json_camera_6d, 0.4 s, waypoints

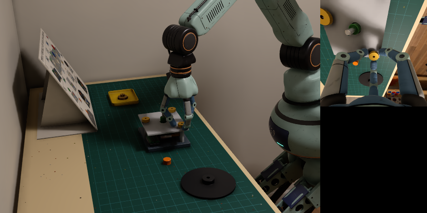R 64 48 1260, 4 91 40, 98 4 -19, 30, tips 0 -23 146, 20 11 147, -20 11 147. Base. Camera 621, -3 -92 -40
{"arm": {"position": [0.064, 0.048, 1.260], "rotation": [0.189, -0.401, 0.896, 0.981, 0.042, -0.188], "gripper": 0.030, "thumb": [0.000, -0.023, 0.146], "index": [0.020, 0.011, 0.147], "middle": [-0.020, 0.011, 0.147]}, "base": [0.000, 0.000, 0.000]}

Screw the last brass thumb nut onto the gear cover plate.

{"arm": {"position": [0.064, 0.049, 1.260], "rotation": [-0.435, -0.350, 0.830, 0.900, -0.206, 0.385], "gripper": 0.016, "thumb": [0.000, -0.016, 0.146], "index": [0.014, 0.008, 0.147], "middle": [-0.014, 0.008, 0.147]}, "base": [0.000, 0.000, 0.000]}
